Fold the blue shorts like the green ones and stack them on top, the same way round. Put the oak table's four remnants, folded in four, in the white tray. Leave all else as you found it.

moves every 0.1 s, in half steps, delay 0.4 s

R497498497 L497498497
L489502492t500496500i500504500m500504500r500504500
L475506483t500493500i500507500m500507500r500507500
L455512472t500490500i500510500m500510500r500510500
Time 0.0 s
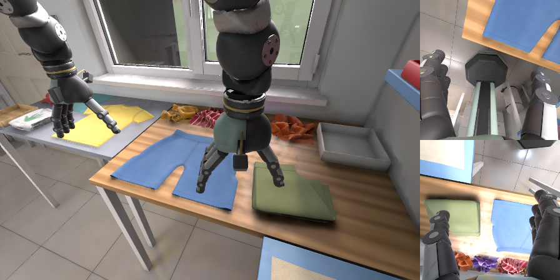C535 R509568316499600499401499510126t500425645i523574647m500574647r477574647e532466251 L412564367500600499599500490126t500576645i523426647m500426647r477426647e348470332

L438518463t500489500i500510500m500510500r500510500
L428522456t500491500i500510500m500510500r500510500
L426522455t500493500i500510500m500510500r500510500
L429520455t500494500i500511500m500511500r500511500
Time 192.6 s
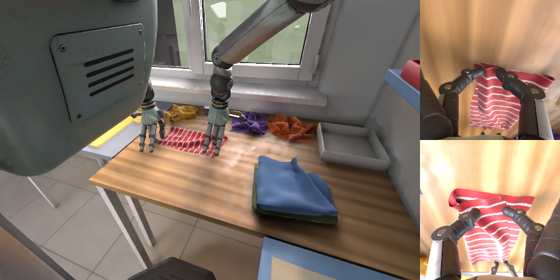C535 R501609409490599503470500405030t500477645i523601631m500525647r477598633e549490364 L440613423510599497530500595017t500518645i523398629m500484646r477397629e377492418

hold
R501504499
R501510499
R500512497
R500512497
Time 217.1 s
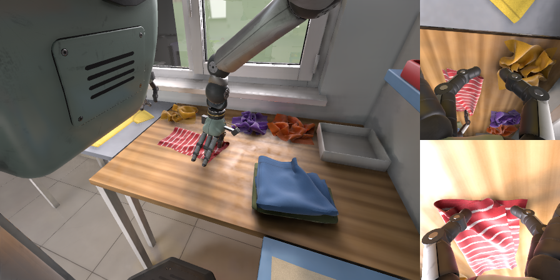C535 R497614397490600498444493418061t500462645i523602630m500540647r477602630e550493364 L429587462510599496537500593029t500524645i523398629m500478646r477397629e375475419

R489500480
R487500476
R487500476
R487500479
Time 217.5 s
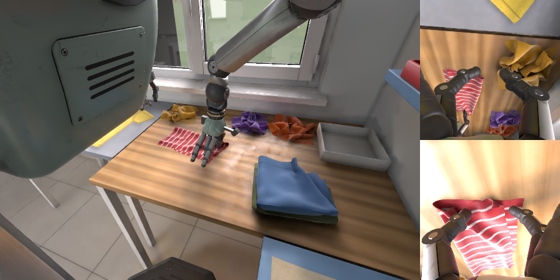C535 R496613396490599497444492418059t500461645i523602630m500537647r477602630e550493363 L429587462510599496537500593029t500524645i523398629m500478646r477397629e375475419

R489500483
R494500489
hold
hold
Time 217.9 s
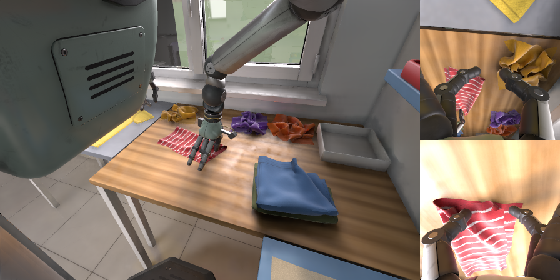C535 R493613391490599497444492418059t500461645i523602630m500537647r477602630e550493363 L429587462510599496537500593029t500524645i523398629m500478646r477397629e375475419

R500490497t500501500m500498500
R500480497t500505500m500495500
R500468500m500495500e503474503
R499460501500502500500t500505500m500494500
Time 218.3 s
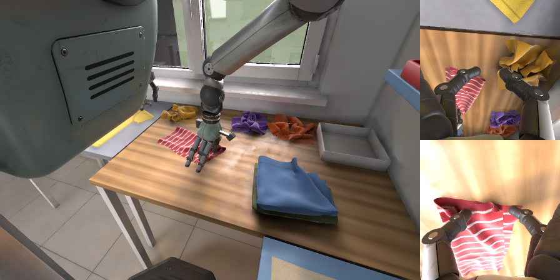C535 R492613390490599497444492418059t500461645i523602630m500537647r477602630e550494363 L429587462510599496537500593029t500524645i523398629m500478646r477397629e375475419

R497464500500508497500t500505500m500494500
R496472501500516497500t500505500
R496480504500524497500t500508498i500499500m500488497r500499501
R494482506500530497500t500501500i500501499m500499500r500501500
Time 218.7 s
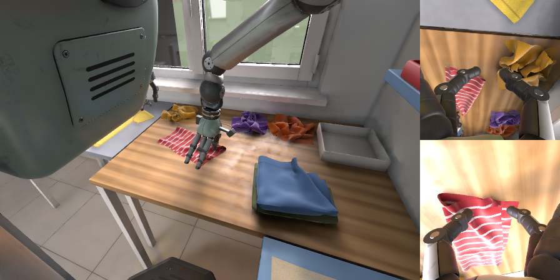C535 R492607390490599497443492418050t500465645i523602630m500533647r477602630e551489363 L429587462510599496537500593029t500524645i523398629m500478646r477397629e375475419

R492482509500530497500t500501500i500502498m500501500
R489482511499530496500i500503497
R487484513500530494500i500503497
R487486513500530494500i500503497r500501499
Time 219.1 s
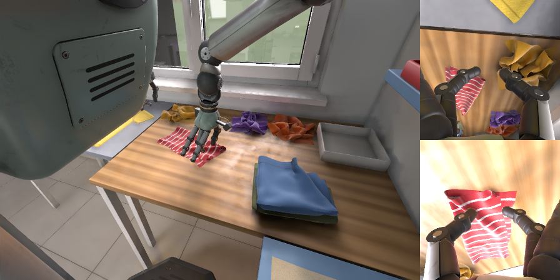C535 R491603391491600498432493427036t500471644i523600631m500524646r477602630e551487363 L429587462510599496537500593029t500524645i523398629m500478646r477397629e375475419

R486486514501532496500i500503498
R486488514500530497500
R484490516500530497500
R484492516501530496500
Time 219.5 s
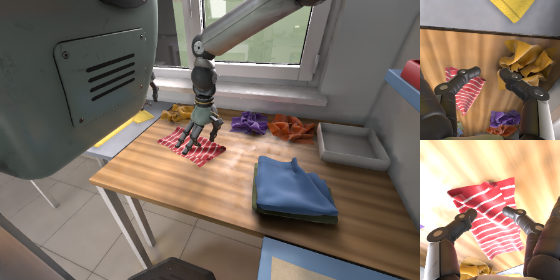C535 R489600394494600499417495444039t500471645i523600632m500527647r477601630e549487365 L429587462510599496537500593029t500524645i523398629m500478646r477397629e375475419

R486494514500532494500
R486496511499530496500e470502516
R487496513500530497500
R487496513501530499500
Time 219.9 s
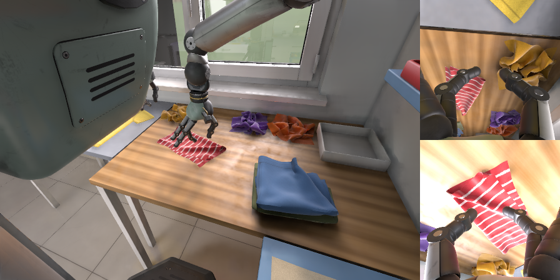C535 R486597398497600500406497465039t500471645i523602630m500527647r477601630e545488367 L429587462510599496537500593029t500524645i523398629m500478646r477397629e375475419

R489498509501530499500
R490498510501530499500
R490500510501532501500
R489500509501530501500
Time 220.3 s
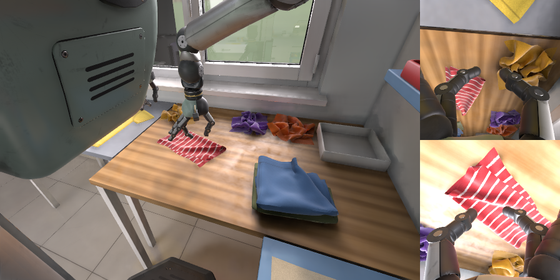C535 R483597401500600499401500488039t500471645i523602629m500527647r477601630e540489370 L429587462510599496537500593029t500524645i523398629m500478646r477397629e375475419

R489498509500530500500
R487498510500530500500
R487500510501530501500
R489500509501532501500
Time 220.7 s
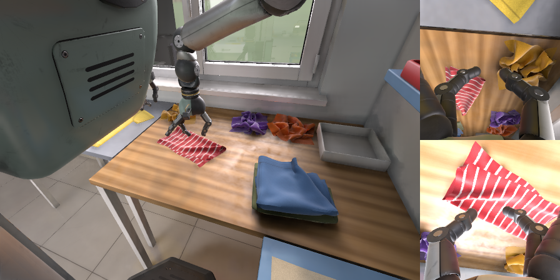C535 R480597404500600500401500512039t500471645i523602629m500527647r477601630e537491371 L429587462510599496537500593029t500524645i523398629m500478646r477397629e375475419

R489500509500530500500
R487500510500530500500
R489502509503530500500
R489502509503530500500
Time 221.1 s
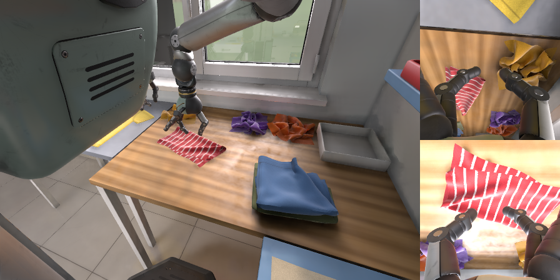C535 R477597407500600499407500537039t500471645i523602629m500527647r477601630e534494372 L429587462510599496537500593029t500524645i523398629m500478646r477397629e375475419

R492502506500524500500
R493500504500518500500
hold
hold
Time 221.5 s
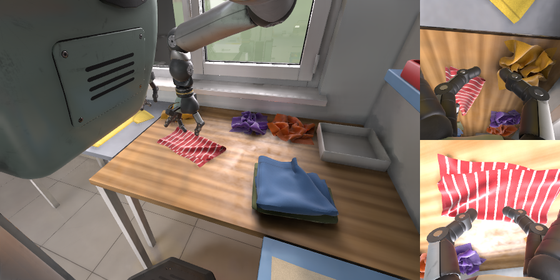C535 R475598409500600500416500555039t500471645i523602629m500527647r477601630e531496372 L429587462510599496537500593029t500524645i523398629m500478646r477397629e375475419

hold
R500512500501500501500e497502500
R497526503e492510500
R494538503503500503500e486524500
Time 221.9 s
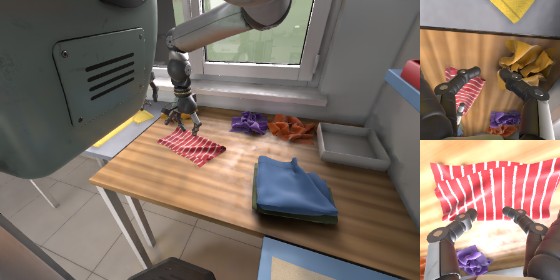C535 R473598410500600499423501564039t500471645i523602629m500527647r477601630e529498373 L429587462510599496537500593029t500524645i523398629m500478646r477397629e375475419

R494544503e490528496
R499540501503500503500e492524497
R500530500
R501524499
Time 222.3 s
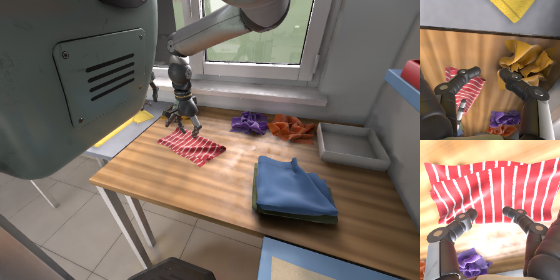C535 R473602411500600500423500564039t500471645i523602629m500527647r477601630e529499373 L429587462510599496537500593029t500524645i523398629m500478646r477397629e375475419

R501522496
R500520497
R500514497
R501506499
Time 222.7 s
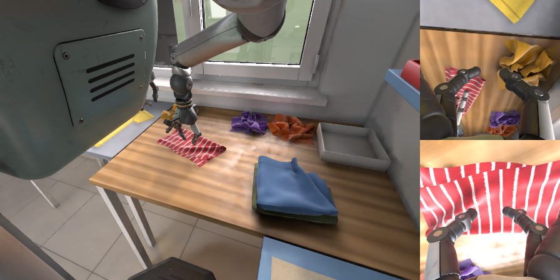C535 R472610411498600501423498564039t500471645i523602629m500527647r477601630e527503372 L429587462510599496537500593029t500524645i523398629m500478646r477397629e375475419

R501502499
hold
hold
Rt500503500m500496500
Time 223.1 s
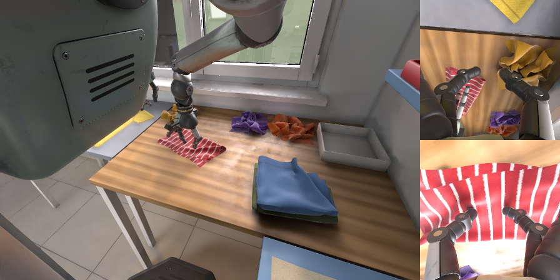C535 R472614411498600501423498564039t500471645i523602629m500527647r477601630e526506372 L429587462510599496537500593029t500524645i523398629m500478646r477397629e375475419

Rt500504500m500495500
Rm500495500
Rt500504500m500495500
Rt500504500m500495500
Rt500504500m500495500
Rt500504500m500495500
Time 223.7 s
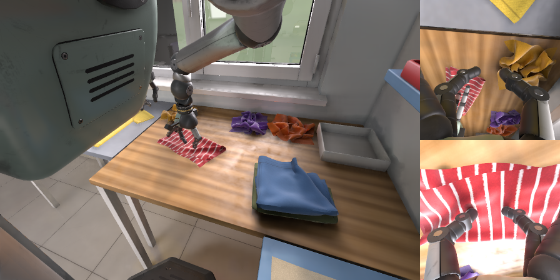C535 R472614411498600501423498564036t500472645i523602629m500525647r477601630e525506372 L429587462510599496537500593029t500524645i523398629m500478646r477397629e375475419

Rt500504500m500495500
Rt500504500m500495500
Rt500504501m500495500
Rt500504501m500495500
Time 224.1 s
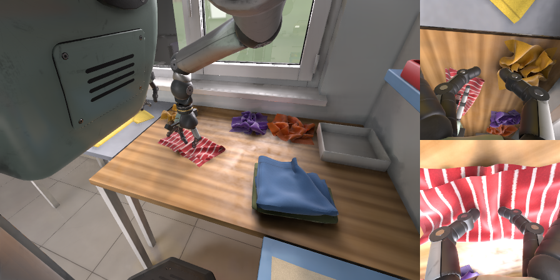C535 R472614412498600501423498564027t500475645i523602629m500520647r477601630e525506372 L429587462510599496537500593029t500524645i523398629m500478646r477397629e375475419

Rt500504500m500495500
R500504497t500505500m500495500
Rt500505500m500494500
Rt500505500m500494500
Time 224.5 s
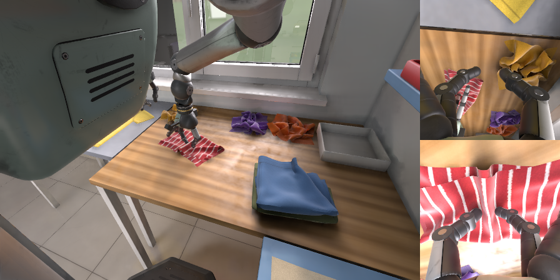C535 R472614412498600501423498564018t500479645i523602629m500515647r477601630e525506372 L429587462510599496537500593029t500524645i523398629m500478646r477397629e375475419

Rt500505500m500494500
Rt500505500m500494500
Rt500505500m500494499
Rt500512495i500498502m500482490r500499500
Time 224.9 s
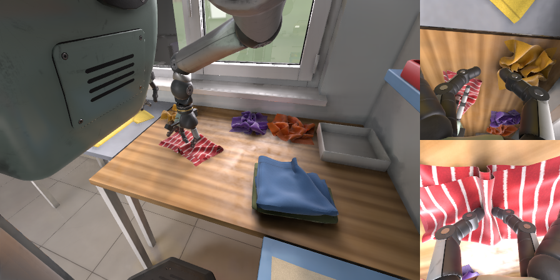C535 R472614412498600501423498564009t500483645i523602629m500509647r477601630e525506372 L429587462510599496537500593029t500524645i523398629m500478646r477397629e375475419

Rt500523488i500494505m500466477r500497502
Rt500531481m500456464r500495504
Ri500494505m500457465r500495504
Ri500494505r500496503
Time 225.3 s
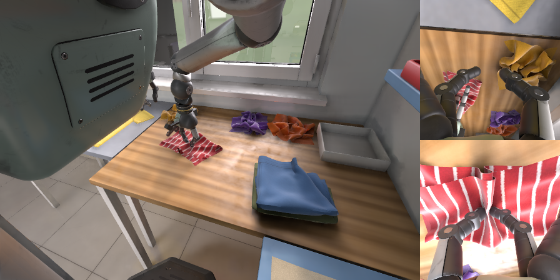C535 R472614412498600502423497564003t500486646i523602629m500506648r477601630e525506372 L429587462510599496537500593029t500524645i523398629m500478646r477397629e375475419

Rt500530482i500493505r500497502
Ri500493505m500457466
Rr500499500
Ri500495503
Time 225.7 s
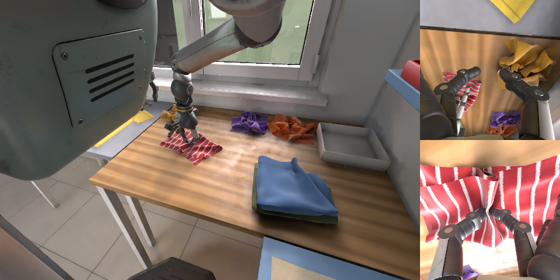C535 R472614412498600501423498564000t500487645i523597634m500505647r477593637e525506372 L429587462510599496537500593029t500524645i523398629m500478646r477397629e375475419

hold
Ri500497502
Ri500497502
hold
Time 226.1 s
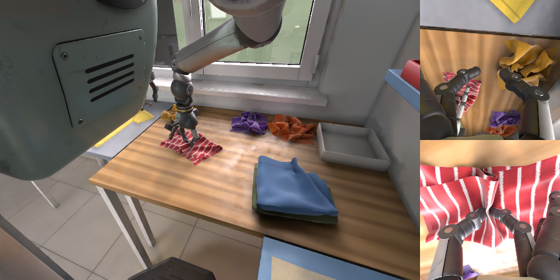C535 R472614412498600501423498564000t500487645i523589640m500505647r477587641e525506372 L429587462510599496537500593029t500524645i523398629m500478646r477397629e375475419

Ri500499500
hold
Ri500499500
Ri500497501
Ri500496502
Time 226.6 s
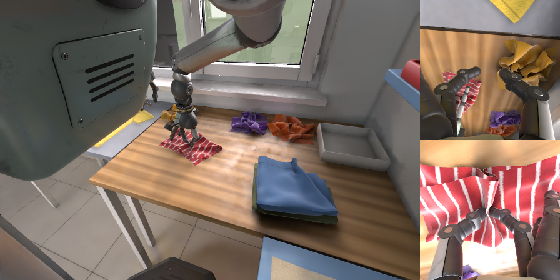C535 R472614412498600501423498564000t500487645i523584643m500505647r477584643e525506372 L429587462510599496537500593029t500524645i523398629m500478646r477397629e375475419

Ri500496502
Ri500496502
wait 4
R501498496
R501488496
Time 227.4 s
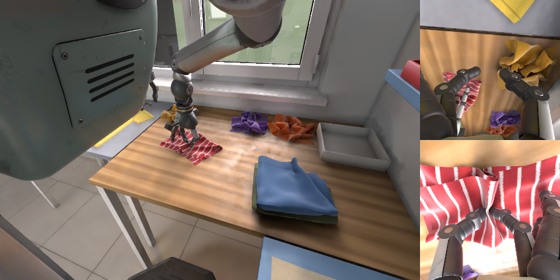C535 R472614412498600501423498564000t500487645i523578645m500505647r477584643e525506372 L429587462510599496537500593029t500524645i523398629m500478646r477397629e375475419

R501476496
R500464497
R500460497
R501462496
R501470496
R501480499
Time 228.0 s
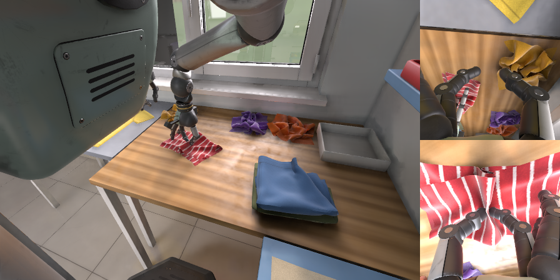C535 R472611411498600501423497564000t500487645i523578645m500505647r477584643e527505372 L429587462510599496537500593029t500524645i523398629m500478646r477397629e375475419

R501490499
hold
R500498497
hold
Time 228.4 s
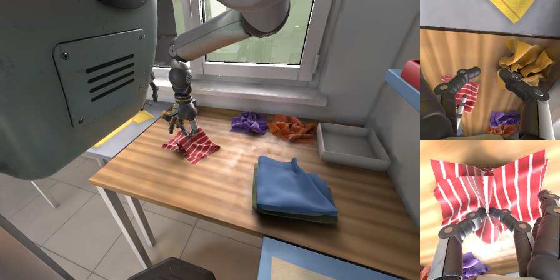C535 R472604411498600502423497564000t500487645i523578645m500505647r477584643e529501372 L429587462510599496537500593029t500524645i523398629m500478646r477397629e375475419

hold
R500484497
R500470497
R503454497e508470503
R501444496e504456507
R501442496e504442507
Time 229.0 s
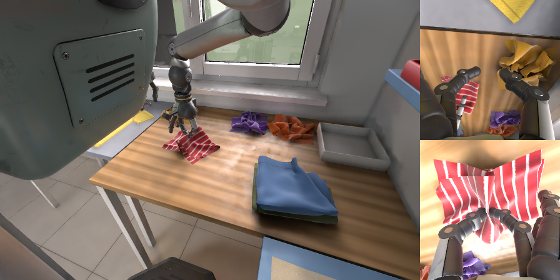C535 R472603411498600501423498564000t500487645i523578645m500505647r477584643e529501372 L429587462510599496537500593029t500524645i523398629m500478646r477397629e375475419

R501444496e501442507
R501448499e497442506
R501452499e499452501
R503456497500488500500e499452501
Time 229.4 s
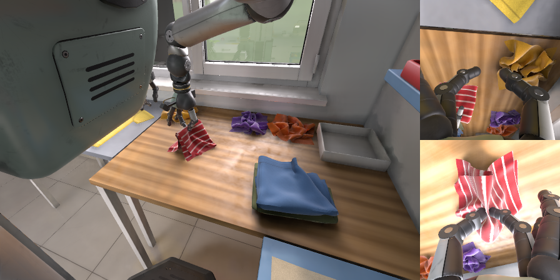C535 R472593411498600502423497564000t500487645i523578645m500505647r477584643e531494373 L429587462510599496537500593029t500524645i523398629m500478646r477397629e375475419

R508462494499476499500e497452500
R513460496499470499500e503454497
R517464494499470499500e508466494
R525466494499468499500
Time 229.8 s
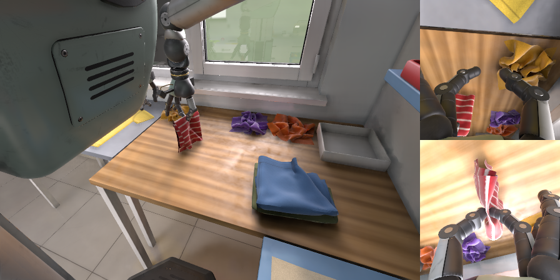C535 R472582411498600502422497563000t500487645i523578645m500505647r477584643e531482374 L429587462510599496537500593029t500524645i523398629m500478646r477397629e375475419

R533468493499468499500
R537472491499468499500
R540472491499468499500
R542474491499468499500
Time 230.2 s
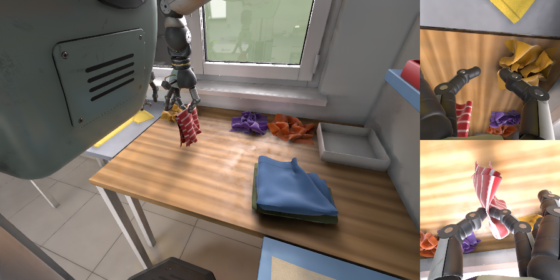C535 R475574411498600501410498544000t500487645i523578645m500505647r477584643e532472373 L429587462510599496537500593029t500524645i523398629m500478646r477397629e375475419

R542478491499468499500
R537484491499474499500
R528492491499482499500
R516496496
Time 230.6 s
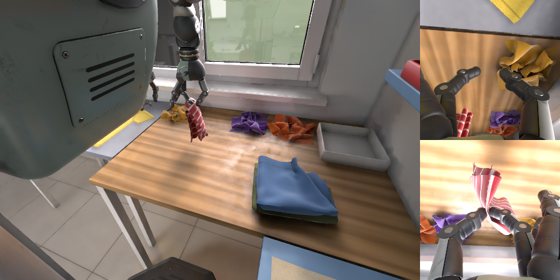C535 R483568410499600500402499521000t500487645i523578645m500505647r477584643e538466370 L429587462510599496537500593029t500524645i523398629m500478646r477397629e375475419

hold
R501498499501500499500
R500498497
hold
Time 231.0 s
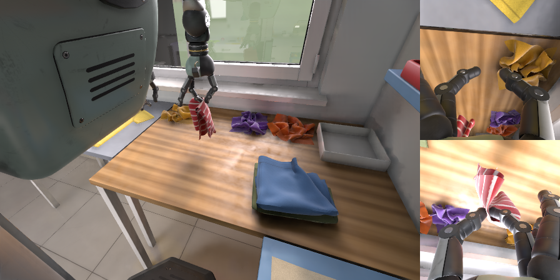C535 R490566409500600499400500503000t500487645i523578645m500505647r477584643e543463367 L429587462510599496537500593029t500524645i523398629m500478646r477397629e375475419

hold
hold
hold
hold
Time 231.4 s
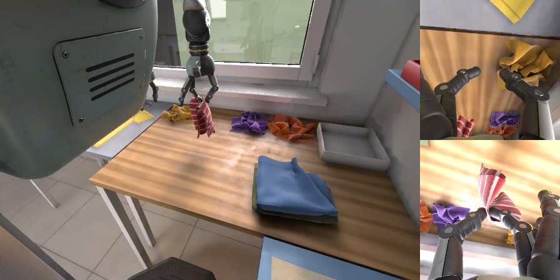C535 R490565409500600500400500503000t500487645i523578645m500505647r477584643e543462367 L429587462510599496537500593029t500524645i523398629m500478646r477397629e375475419

hold
hold
hold
hold
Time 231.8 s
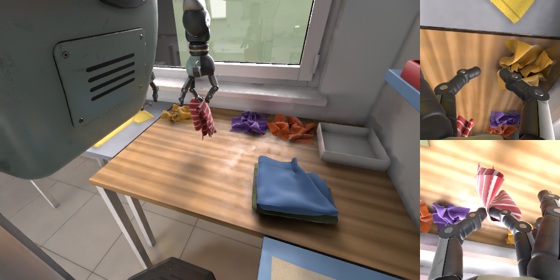C535 R490565409500600500400500503000t500487645i523578645m500505647r477584643e543462367 L429587462510599496537500593029t500524645i523398629m500478646r477397629e375475419

hold
hold
hold
hold
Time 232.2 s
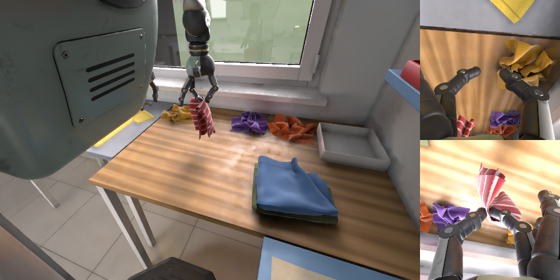C535 R490565409500600500400500503000t500487645i523578645m500505647r477584643e543462367 L429587462510599496537500593029t500524645i523398629m500478646r477397629e375475419

hold
hold
hold
hold
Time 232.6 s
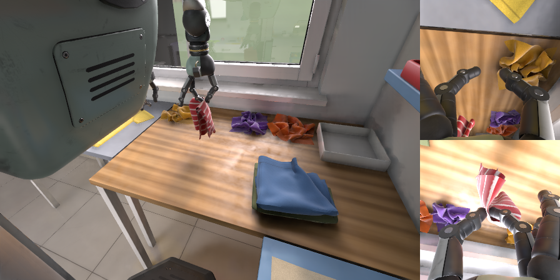C535 R490565409500600500400500503000t500487645i523578645m500505647r477584643e543462367 L429587462510599496537500593029t500524645i523398629m500478646r477397629e375475419

hold
hold
hold
hold
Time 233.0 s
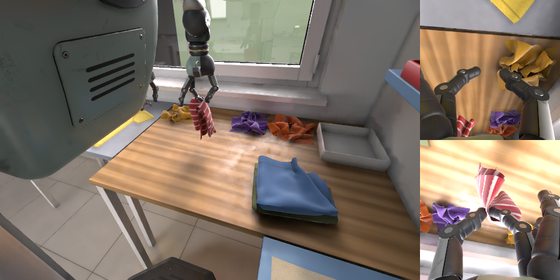C535 R490565409500600500400500503000t500487645i523578645m500505647r477584643e543462367 L429587462510599496537500593029t500524645i523398629m500478646r477397629e375475419

hold
hold
hold
hold
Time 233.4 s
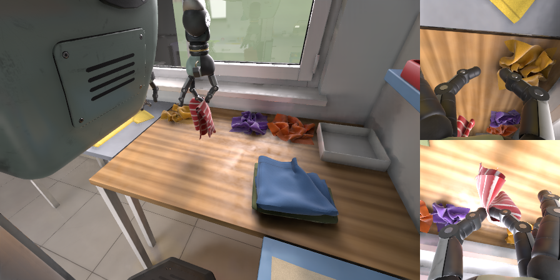C535 R490565409500600500400500503000t500487645i523578645m500505647r477584643e543462367 L429587462510599496537500593029t500524645i523398629m500478646r477397629e375475419

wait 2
R503498497 L503498497
R506498494 L507498499 B500500502
R510498493500502500500 L514498497500502500500 B500500505
R514498491500504500500 L520498497500504500500 B500500509
R518498490500504500500e510494493 L525496500500506500500 B500500511
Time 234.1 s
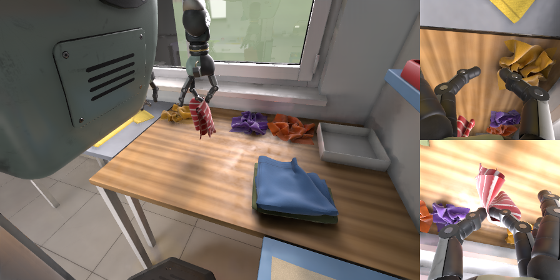C535 R490565409500600500400500503000t500487645i523578645m500505647r477584643e543462367 L429587462510599496537500593029t500524645i523398629m500478646r477397629e375475419

R521500487500504500500 L531496500500506500500 B500500513
R524500484500506500500 L538498499500506500500 B500500516
R528500483500508500500 L540498500501506501500 B500500518
R531498483500508500500 L544498498503508500500 B500500519
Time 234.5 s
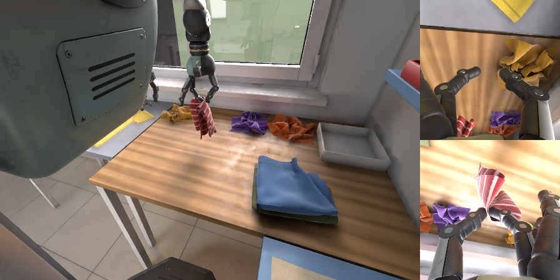C535 R490565409500600500400500503000t500487645i523578645m500505647r477584643e543462367 L429587462510599496537500593029t500524645i523398629m500478646r477397629e376476418

R532498482500508500500 L548498500501508499500 B500500520
R532498482500508500500 L551498500500508500500 B500500522
R535498482500508500500 L552498498500508500500 B500500523
R535498482500508500500 L552498498500510500500 B500500523
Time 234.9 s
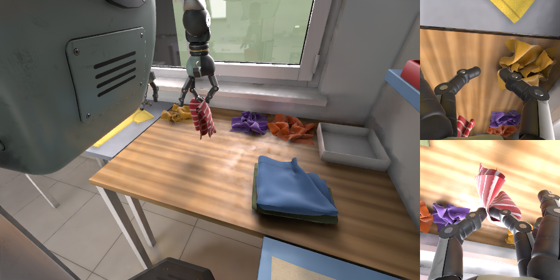C535 R490566409500600500400501503000t500487645i523578645m500505647r477584643e544461369 L429587462510599496537500593029t500524645i523398629m500478646r477397629e377476416

R535498482500510500500 L552496501500510500500 B500500522
R535498482500510500500 L552496501500508500500 B500500523
R534498480500508500500 L549498498501508499500 B500500522
R530498482500508500500 L547498498501508499500 B500500521
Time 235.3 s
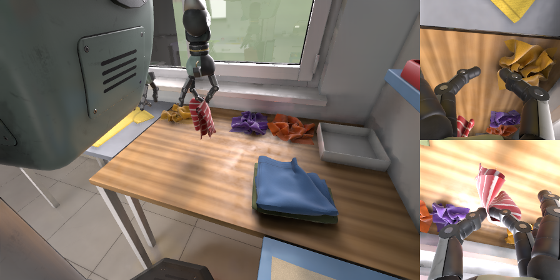C535 R491565409500600500400500503000t500487645i523578645m500505647r477584643e546462372 L429587461510599496537500593029t500524645i523398629m500478646r477397629e379477413

R530498484500508500500e521496484 L542498500500508500500 B500500519
R527500484500506500500 L540500500500508500500 B500500518
R524500487500506500500 L535498499500506500500 B500500517
R520500489500506500500 L530498499501506501500 B500500514
